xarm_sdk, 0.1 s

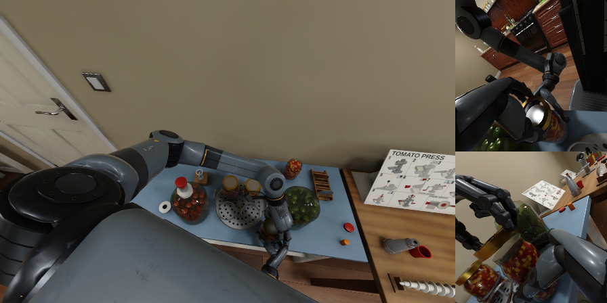R 334 -75 60, 78 59 -21, 60 -80 0, 96, tips 16 -11 123, 29 105 124, 6 105 125, -13 40 66. L 327 -65 156, 1 0 -100, 61 79 1, 65, tips 17 -6 124, 27 -88 125, 6 -88 124, -14 -42 57. Base. Head 25 53. Camera 117 31 833, 55 25 -80, 42 -91 0
right.set_servo_cartesian([333.9, -75.1, 59.6, -179.2, -77.6, 36.2])
right.set_gripper_position(850)
right.move_thumb(16.5, -10.8, 122.5)
right.move_index(28.9, 104.6, 124.0)
right.move_middle(5.6, 105.2, 124.8)
right.move_ring(-13.1, 39.9, 66.1)
left.set_servo_cartesian([327.2, -64.7, 155.9, 179.6, 0.2, 142.2])
left.set_gripper_position(576)
left.move_thumb(16.6, -6.1, 123.7)
left.move_index(27.3, -87.6, 124.6)
left.move_middle(5.6, -87.8, 124.4)
left.move_ring(-13.5, -42.3, 56.5)
base.move(0.0, 0.0, 0.0)
head.move(24.9, 53.0)

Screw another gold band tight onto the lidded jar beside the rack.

right.set_servo_cartesian([337.1, -72.6, 58.5, -179.0, -77.4, 36.0])
right.move_thumb(16.6, -11.0, 122.7)
right.move_index(28.6, 103.8, 124.0)
right.move_middle(5.6, 105.0, 124.7)
right.move_ring(-13.3, 39.9, 66.2)
left.set_servo_cartesian([327.3, -64.7, 155.9, 179.6, 0.2, 142.2])
left.set_gripper_position(447)
left.move_thumb(20.6, -44.2, 116.7)
left.move_index(25.3, -66.7, 122.7)
left.move_middle(5.6, -70.0, 121.2)
left.move_ring(-13.3, -41.5, 57.0)
